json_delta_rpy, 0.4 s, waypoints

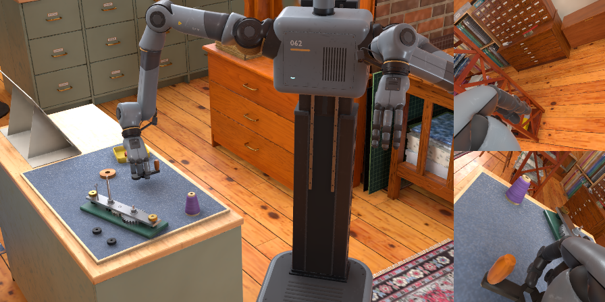R 246 -567 46, 0 0 -100, 85 52 0, 9, tips 17 27 108, 25 63 110, 6 44 65, -13 42 57. L 559 215 434, 0 1 -100, -100 1 0, 96, tips 17 13 122, 29 -106 123, 6 -107 125, -18 -107 121. Base. Camera 1977 252 1094, -85 -26 -45, -27 96 -3

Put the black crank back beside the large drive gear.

{"right": {"position": {"x": 67.3, "y": 18.1, "z": 64.3}, "rotation": {"roll": 0.3, "pitch": 0.1, "yaw": 8.3}, "grip": 0.00, "thumb": {"thumb_x": 2.3, "thumb_y": 12.4, "thumb_z": -4.6}, "index": {"index_x": -1.0, "index_y": -13.9, "index_z": -7.3}, "middle": {"middle_x": 0.0, "middle_y": 0.0, "middle_z": -1.4}, "ring": {"ring_x": 0.2, "ring_y": 0.0, "ring_z": -0.1}}, "left": {"position": {"x": 0.0, "y": 0.8, "z": -0.1}, "rotation": {"roll": -0.1, "pitch": 0.0, "yaw": 0.0}}}
